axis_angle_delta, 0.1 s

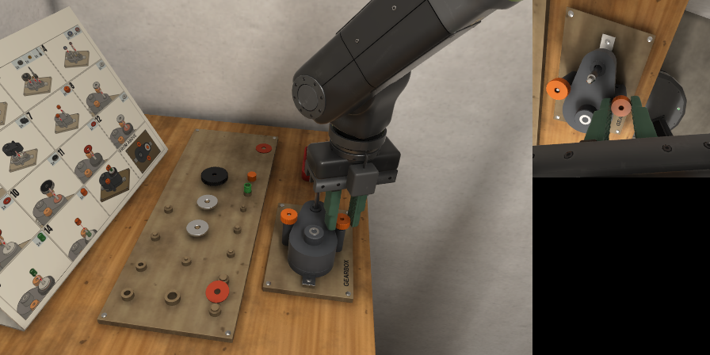R 454 -2 62, 0 0 -100, -35 -94 0, 24. Camera 128 360 498, 65 -45 -61, -56 -83 2

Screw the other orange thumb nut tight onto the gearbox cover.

position: 0.1 0.0 0.1; rotation: -0.01 -0.01 -1.00 27.5; gripper: 0.0
